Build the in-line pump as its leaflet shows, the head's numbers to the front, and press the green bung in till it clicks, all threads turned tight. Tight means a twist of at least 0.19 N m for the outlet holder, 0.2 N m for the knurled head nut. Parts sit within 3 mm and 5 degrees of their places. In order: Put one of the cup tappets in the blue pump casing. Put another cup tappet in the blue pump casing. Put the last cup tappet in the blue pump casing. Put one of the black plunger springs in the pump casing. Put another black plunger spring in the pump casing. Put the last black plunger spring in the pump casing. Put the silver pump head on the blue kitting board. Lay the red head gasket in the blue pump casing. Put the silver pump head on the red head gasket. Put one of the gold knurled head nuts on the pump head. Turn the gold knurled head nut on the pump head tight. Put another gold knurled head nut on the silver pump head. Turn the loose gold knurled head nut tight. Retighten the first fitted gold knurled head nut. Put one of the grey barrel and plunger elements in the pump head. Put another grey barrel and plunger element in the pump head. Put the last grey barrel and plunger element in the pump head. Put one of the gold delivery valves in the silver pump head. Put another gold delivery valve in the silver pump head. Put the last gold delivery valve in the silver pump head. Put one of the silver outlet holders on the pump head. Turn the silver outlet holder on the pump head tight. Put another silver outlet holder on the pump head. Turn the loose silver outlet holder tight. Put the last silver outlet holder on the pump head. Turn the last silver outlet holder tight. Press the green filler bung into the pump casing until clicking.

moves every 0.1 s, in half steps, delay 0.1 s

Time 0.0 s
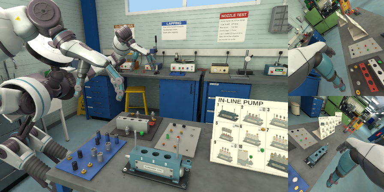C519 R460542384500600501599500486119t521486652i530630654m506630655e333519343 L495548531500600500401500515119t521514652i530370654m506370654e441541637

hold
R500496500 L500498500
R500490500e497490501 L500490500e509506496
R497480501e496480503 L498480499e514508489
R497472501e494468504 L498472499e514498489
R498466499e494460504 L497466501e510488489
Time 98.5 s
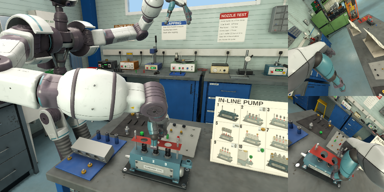C519 R510604401501600497536503593020t524530633i525585635m508555584e396524362 L553477548499600501401499511119t521514652i530370654m506370654e491486640

R499548502e505520507
R500526500
hold
hold
hold
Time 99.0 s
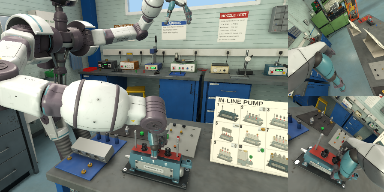C519 R510611401501600497536502593020t524530633i525585635m508555584e397527363 L553477548499600501401499511119t521514652i530370654m506370654e491486640

Rt501502499i500497499
R500498500t500501500i500499500
Rt500499500i500501500
hold
Rt500498500i500501500
R500498500i500502500
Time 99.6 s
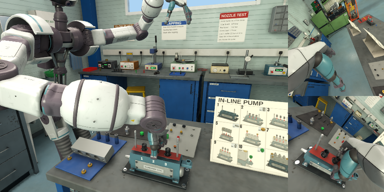C519 R510611401501600497536503593021t524529634i525586635m508555584e397527363 L553477548499600501401499511119t521514652i530370654m506370654e491486640

R500484500t500497500i499504500
R500470500t500494502i499507501m500500503
R500456500t500496501m500500505
R500450500t500498500i500503500m500500506
R502452501m500500505
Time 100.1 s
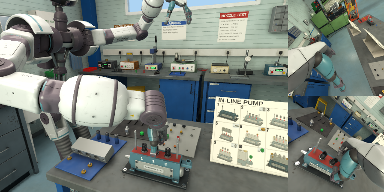C519 R510606401501600497537503593030t524523635i524593636m508554587e396525362 L553477548499600501401499511119t521514652i530370654m506370654e491486640

R502464501502500501500
R500482500m500500502e499488497
hold
hold
hold
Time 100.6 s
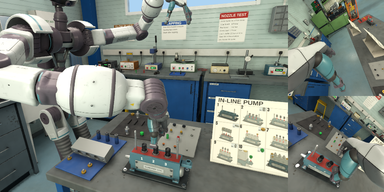C519 R510598401501600497537502593030t524523634i525593636m508554593e395521361 L553477548499600501401499511119t521514652i530370654m506370654e491486640

Rt500499501i500501502m500500501
Rt501494509i500509511m499501514
Rt500481518i502522518m498516541
Rt499470516i507529514m499553556
Rt500473507i507523504m501569542
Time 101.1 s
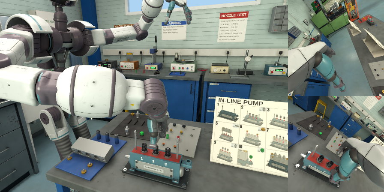C519 R510598401501600497537502593072t524504652i527618654m507573638e395521361 L553477548499600501401499511119t521514652i530370654m506370654e491486640

Rt498484500i507511500m502550516
Rt498493499i504504500m502528502
Rt498497499i502501500m501511500
hold
hold
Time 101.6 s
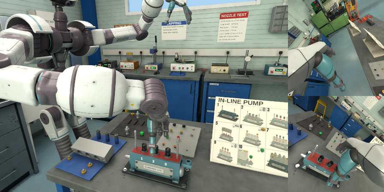C519 R510598401501600497537502593119t522486652i534629654m509630655e395521361 L553477548499600501401499511119t521514652i530370654m506370654e491486640

R491488504t500505502i500494501m500497500
R479476510497500501500t500509502i500491501m500493500
R453474521491502504500t500511501i500489500m500491499
R427482537486502506500t500511501i500490500m500490500e454470481
R410490546483502507500t500508500i500490500m500490500e445468479
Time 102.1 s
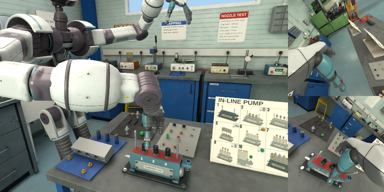C519 R501593405499600491537509592099t521498655i534616655m509620654e388517358 L553477548499600501401499511119t521514652i530370654m506370654e491486640

R403496550482502509500i500490500m500489500e448472483
R401504551481502511500t500501498i500496500m500489500e454480488
R402506552481502511500t500505499i500496500m500495500e460484491
R403510550481502511500t500508500i500497500m500495500e468488493
R401516549483502512500t500505500e473494495
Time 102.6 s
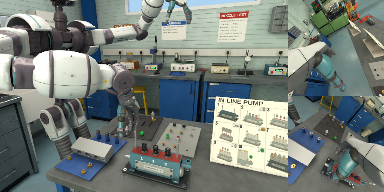C519 R476594416492596474538527589081t522506653i534607655m509607655e377512355 L553477548499600500401499511119t521514652i530370654m506370654e491486640

R403518550483502512500t500501500i500501500m501500500e479498496
R405520551481502511500t500503500i500498500m500498500e487502498
R403530550480502512500t500501500i500499500m500499500e496510500
R408536545481502511500t500501500m500499500e503514504
R416548543483502512500t500501500
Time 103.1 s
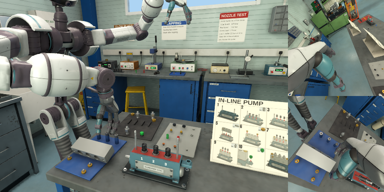C519 R449600428483589458536546581074t522510653i534604655m509604655e372512354 L553477548499600501401499511119t521514652i530370654m506370654e491486640

R427560539483502512500
R453558526
R479546512496500503500
R492526503
hold
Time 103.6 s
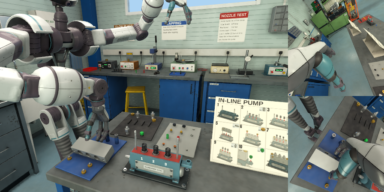C519 R435613434477583449534556575073t522511653i534604655m509604655e375519355 L553477548499600501401499511119t521514652i530370654m506370654e491486640

R500502500
hold
R500504500
R500516500
R499530497500498500500
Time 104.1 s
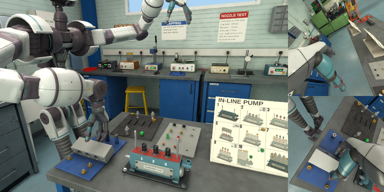C519 R435614434477583449534556576073t522511653i534604655m509604655e375520356 L553477548499600501401499511119t521514652i530370654m506370654e491486640

R497538496
R496538496
R495528493e499504502
R496514487
R495504484
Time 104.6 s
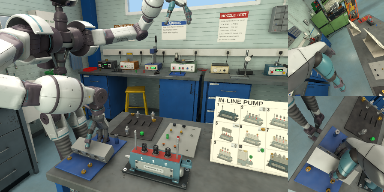C519 R434623433478583449534556576073t522511653i534604655m509604655e375522356 L553477548499600501401499511119t521514652i530370654m506370654e491486640

R490500484
R493494487
R496490489
R496486489
R495484488i500496500
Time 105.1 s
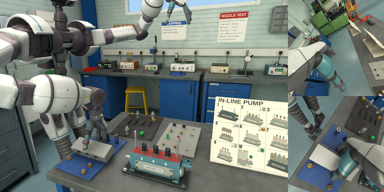C519 R433621430478583449534556576076t522511653i534608655m509607655e371521355 L553477548499600501401499511119t521514652i530370654m506370654e491486640

R493484487i500495500m500497500
R493488487i500494500
R494488486m500496500
R494490486i500495500
R496492491i499495500m499497499
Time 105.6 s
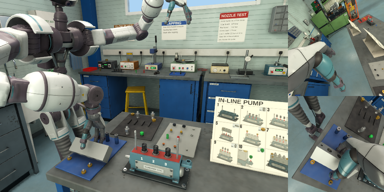C519 R431618426478583449534555576073t522511653i534604655m509605655e367518354 L553477548499600501401499511119t521514652i530370654m506370654e491486640

hold
hold
Ri500499500m500499500
Rt500502500i500498500
R502502501t500505500i500499500m501500500
R503504504t500505500i500499500
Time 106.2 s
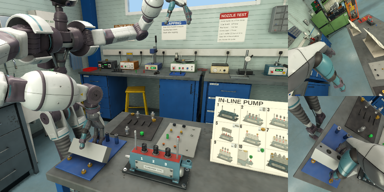C519 R431617426478583449534556576070t522512653i534602655m509603654e366518354 L553477548499600501401499511119t521514652i530370654m506370654e491486640

R502504505t500505500i500499500
R502504505t500504500i500499500
R503504504t500504500i500499500m500500501
R503504504t500504500i500499500
R502504505i500499500
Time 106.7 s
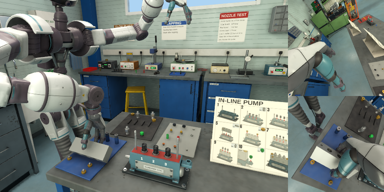C519 R432619428477583449534556576065t522520653i534605655m509605655e368519354 L553477548499600501401499511119t521514652i530370654m506370654e491486640

R500502504500500500500t499503500i500499500m500499499
R501500503t499503500i500499500
Ri500499500
Rt500502500i500499500m500499500
Rt500502500i500499500m499500500
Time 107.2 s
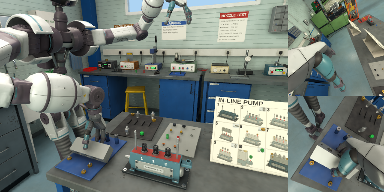C519 R432620428477583449534556576062t521524653i534606655m509606655e369520355 L553477548499600501401499511119t521514652i530370654m506370654e491486640

Rt500502500i500499500
Rt500502500i500499500
Rt500502500i500499500
Rt500502500i500499500
Rt500502500i500499500m501500500
Ri500499500
Rt500502500
Ri500499500
hold
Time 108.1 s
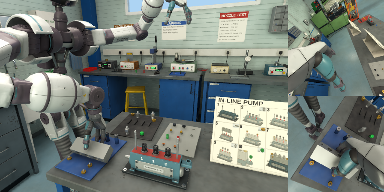C519 R432620428477583449534556576059t522528653i534609654m509608655e369520355 L553477548499600501401499511119t521514652i530370654m506370654e491486640

Rt500502500
Ri499499500
hold
Rt500501500
Rt499501500m500499500
hold
Rt500501500
Rt500501500i500499500m500499500
Rt500501500
Rt500501500
Rt500501500m500500499
Rt500501500
Rt500501500
Rt500501500
Rt500501500
Rt500497499
R498496499505500498500t500506498i500493501m499495500
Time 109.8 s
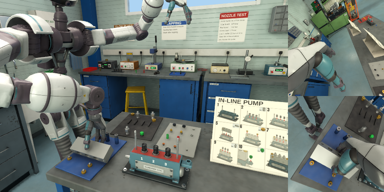C519 R432620428477583449533556576057t522533653i534611654m510610654e369520355 L553477548499600501401499511119t521514652i530370654m506370654e491486640

R496488494515500492500t501517495i499488500m499490499
R492482489523500485500t503526492i499483500m499485498
R490482488528502480500
R490486488530502481500t502521493i499487499m500487498
R494486490529500483500m500487498
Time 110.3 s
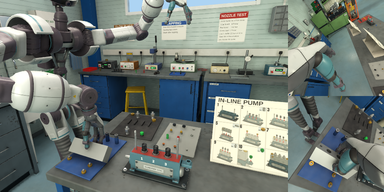C519 R431618427485591461538542582041t522542651i533602655m509603654e355516353 L553477548499600501401499511119t521514652i530370654m506370654e491486640

R496488491529500483500t503522493i499488499m500487498
R495488493530502481500t503523492i499487498m500487497
R491490491530502481500i499487499m500487497
R492490489529502483500
R493492487523502485500
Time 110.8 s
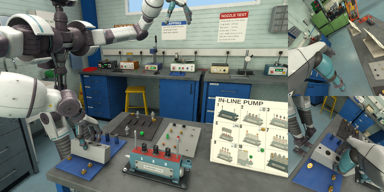C519 R430616425500599489543509590038t522542651i533601655m509602654e332510355 L553477548499600501401499511119t521514652i530370654m506370654e491486640

R496492494513500491500
hold
Rt502524491i499487498m499487497
hold
hold
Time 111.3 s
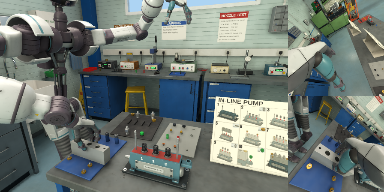C519 R430616424505600498544500590038t522542652i533600655m509601654e329509355 L553477548499600501401499511119t521514652i530370654m506370654e491486640

R497496501
R497500501
R499502502
R499502502
R499502502
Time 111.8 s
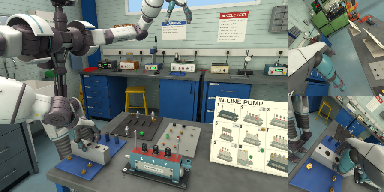C519 R430616424506600498544500590038t522541652i533600654m509600654e329509355 L553477548499600501401499511119t521514652i530370654m506370654e491486640

hold
hold
Rt501516495i500493500m500493499
R499500502t500503499i500499500m500499500
R501500503t500499500i500501500m500501500
R502502505501500503500
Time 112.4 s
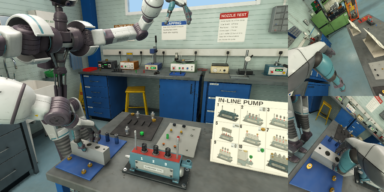C519 R430616424506600498544499590040t522540652i533600655m509600654e329509355 L553477548499600501401499511119t521514652i530370654m506370654e491486640

R502502505t500501500i500501500m500501500
R502502505501500503500t500501499i500502500m500502500
R502502505t500499499i500505500m500504500
R504500504501498503500t500490500i500506500m500506500
R504500504501498503500t500483500
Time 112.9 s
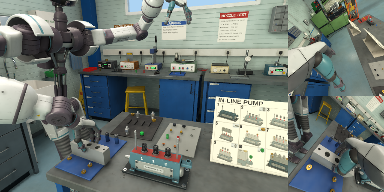C519 R430616425504600499544500590048t521535652i533603654m509603654e330510355 L553477548499600501401499511119t521514652i530370654m506370654e491486640

R503500504501500503500t500480500i501501500m500502500
R501502503501500503500t500489500i501499500m500499500
R501500503501500503500t500497501i500498500m500498501
R501500503501500503500i500497500m500497501
R503500504501500503500i500497500m500497500
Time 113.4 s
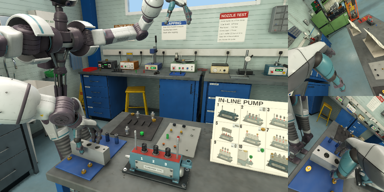C519 R431617426501600499543500590070t521516653i534606654m509606654e333511355 L553477548499600501401499511119t521514652i530370654m506370654e491486640

Ri500497500m500497500
Ri500497500
Ri500497500m500497500
Ri500497500
Rm500498500
R500504500
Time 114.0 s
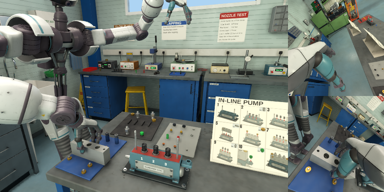C519 R431617426500600500543500590063t521517654i534600654m509600654e334511354 L553477548499600501401499511119t521514652i530370654m506370654e491486640

R501510498
R501512498
R500510500
hold
hold
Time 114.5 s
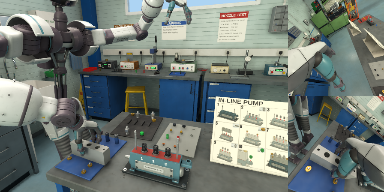C519 R431619426500600500543500590063t521517654i534599654m509600655e335512354 L553477548499600501401499511119t521514652i530370654m506370654e491486640

R500500500
hold
Rt500501500i500498500m500498500
R500498500t500504500i500495500m500495500
Ri500495500
Rt500504500i500495500m500495500
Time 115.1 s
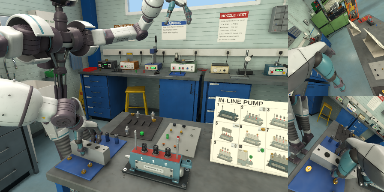C519 R431619426500600500543500590056t521519654i534595655m509596654e334512354 L553477548499600501401499511119t521514652i530370654m506370654e491486640

R500502500t500504500i500495500m500495500
Rt500504500i500495500m500495500
Rt500504500i500495500m500495500
Rt500505500i500495500m500495500
Rt500505500i500501500m501500500
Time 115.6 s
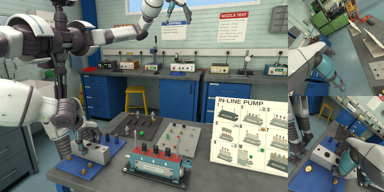C519 R431619426500600500543500590043t522525654i534589655m509589655e335512354 L553477548499600501401499511119t521514652i530370654m506370654e491486640

Rt500505500i500501500m500501500
Rt500505499i500496499m500497499
Rt501513497i499491499m500491498
Rt502522494i499486497m499486496
Rt502525493i498486497m499486495
Rt502525493i499485496m499486495
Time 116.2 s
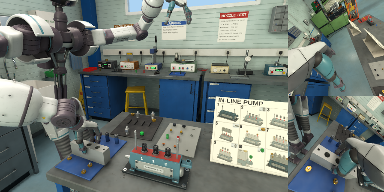C519 R431619426500600500543500590038t522529653i534588655m509588654e335512354 L553477548499600501401499511119t521514652i530370654m506370654e491486640

Ri499486497
hold
R500496500i498486497
R500488500
R500478500
R502468501
R501466503
R499468502
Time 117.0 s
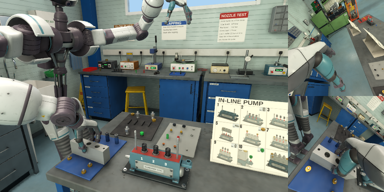C519 R431616426500600500543500590038t522529653i533587655m509587654e333511354 L553477548499600501401499511119t521514652i530370654m506370654e491486640

hold
hold
hold
R506476496500508500500
R513458493500518500500
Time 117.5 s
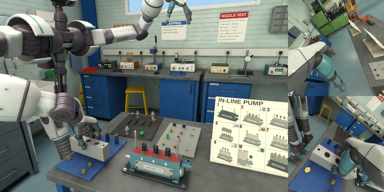C519 R431613426500600500544500590038t522529653i533587655m509587654e332510355 L553477548499600501401499511119t521514652i530370654m506370654e491486640

R520440488500528500500
R525430486500534500500
R530420484500536500500
R536416482501536498500
R541414480499536497500
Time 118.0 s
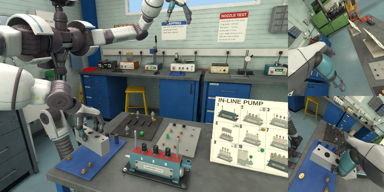C519 R437599423499600500565500576038t522529653i533587655m509587654e326506356 L553477548499600501401499511119t521514652i530370654m506370654e491486640

R545416482498538499500
R552420486500538500500
R556424486500536500500
R562430484499536497500e531490491
R565438481499536497500e543490490
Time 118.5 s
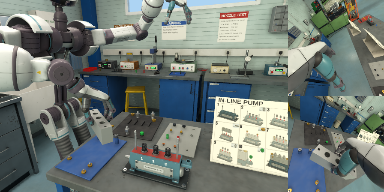C519 R450579418499600500587501550038t522529653i533587655m509587654e327503355 L553477548499600501401499511119t521514652i530370654m506370654e491486640

R571444480500538500500e557494489
R573452479500538500500e562498489
R579460477499536497500e565500490
R581466476499536497500e573500492
R576470478498536499500e577500494
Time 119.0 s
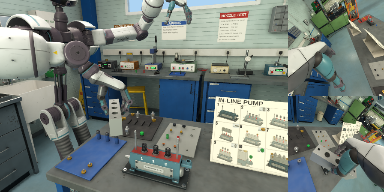C519 R472566412500600501599500514038t522529653i533587655m509587654e347502352 L553477548499600501401499511119t521514652i530370654m506370654e491486640

R571476480498536499500e573500497
R564480480498536499500e567500500
R556482483496536498500e564500501
R544490488498536499500e559502503
R534496490498536499500e554506505
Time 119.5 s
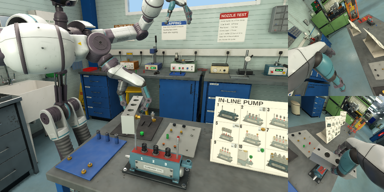C519 R488563407500600500599500483038t522529653i533587655m509587654e361503352 L553476548500600501401500511119t521514652i530370654m506370654e491486640

R527492491498538499500e547502504
R519496494498538499500e546502505
R514502498497536501500e546504505
R515494496497536501500e546502507
R513498496497536501500e547502508
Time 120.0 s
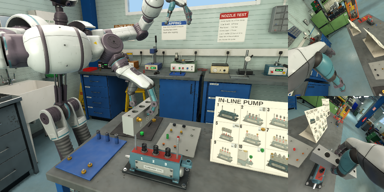C519 R496564405500600500587500451038t522529653i533587655m509587654e374504354 L553477548499600501401499511119t521514652i530370654m506370654e491486640

R513502497497536501500e547504508
R512502499499536502500e548506511
R513500497499536502500t501526493m500487496e547504513
R511500496499536502500e547504513
R509504500499536502500e549506514
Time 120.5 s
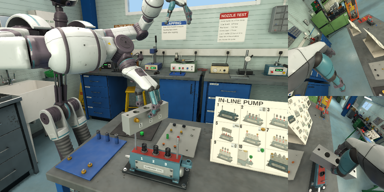C519 R500565403500600500563500422038t522529653i533587655m509587654e389506357 L553477548499600501401499511119t521514652i530370654m506370654e491486640

R509504500497536501500e548506515
R510500498497536501500e546506516
R510500498499536502500e546506516
R507502499499536502500e546508516
R507502499499536502500
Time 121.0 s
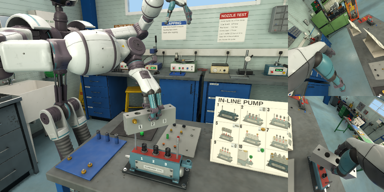C519 R503568402499600500533501405038t522529653i534587655m509587655e401509361 L553477548499600501401499511119t521514652i530370654m506370654e491486640

R507500499500536500500e543492517
R507500499500536500500e543476517
R507498499499536502500e542470519
R506498501499536502500e541472521
R506498501499536502500e539472520
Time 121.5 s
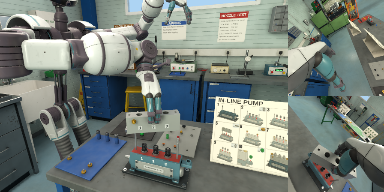C519 R505571402499600501499501400038t522529653i534587655m509587655e411505366 L553477548499600501401499511119t521514652i530370654m506370654e491486640

R506500501499536502500e538472519
R507498499500534500500e536470518
R505496498500530500500e529468517
R504496500500524500500e526470515
hold
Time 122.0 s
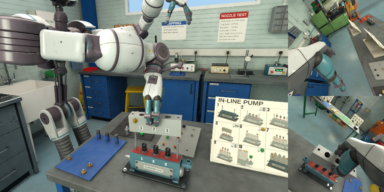C519 R507573401499600501470501405038t522529653i534587655m509587655e419500370 L553477548499600501401499511119t521514652i530370654m506370654e491486640

R500492500
R497492501499500502500
hold
R499490502500500500500
hold
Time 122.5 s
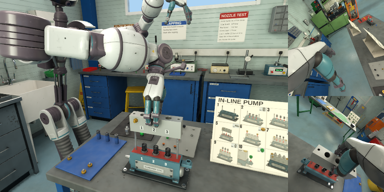C519 R508573401499600501465500406038t522529653i534587655m509587655e421498371 L553477548499600501401499511119t521514652i530370654m506370654e491486640

hold
R496490503
hold
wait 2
R499498502499502502500e509488504
R499508502496502503500e515484510
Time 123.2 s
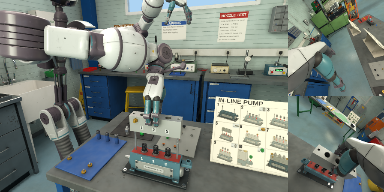C519 R507573401499600501465500406038t522529653i534587655m509587655e420498371 L553477548499600501401499511119t521514652i530370654m506370654e491486640

R499512502496502503500e513486509
R500512500e510486507
R499528502e513480509
R499544502e515490510
R499550502e512510508
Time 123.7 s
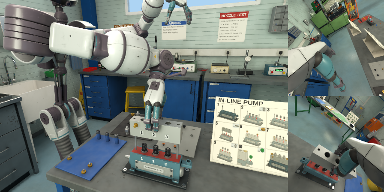C519 R507580401497600499463498407038t522529653i534587655m509587655e424494374 L553477548499600501401499511119t521514652i530370654m506370654e491486640

R500552500e508522506
R497548501e506524505
R497536501e504520504
R499514502e502508501
hold
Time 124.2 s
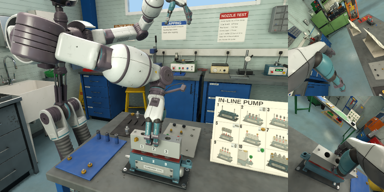C519 R507595401497600499463498407038t521529653i534587655m509587655e426500376 L553477548499600501401499511119t521514652i530370654m506370654e491486640

hold
R497488501
hold
hold
hold
